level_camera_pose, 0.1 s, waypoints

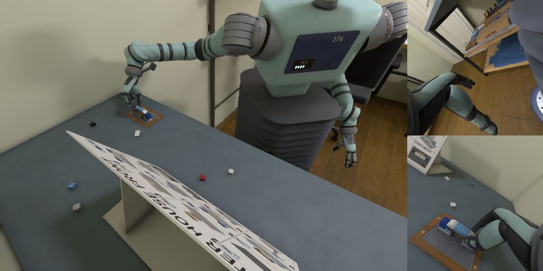R -284 443 658, 20 96 -18, -65 -1 -76, 2, tips 13 29 104, 13 51 106, 5 37 52. L 602 716 595, 0 100 1, -12 -1 99, 81, tips 13 10 103, 18 -89 104, 3 -90 105. Base. Camera 1286, -3 68 73, 100 4 0
R429611414520596482435499424002t500500500i500500500m500500500 L650679399500600501488499599081t500500500i500500500m500500500 B500500500

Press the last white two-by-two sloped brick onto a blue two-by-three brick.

R429611415521596482434500425006t500497500i500503500 L650679399500600500488500599081
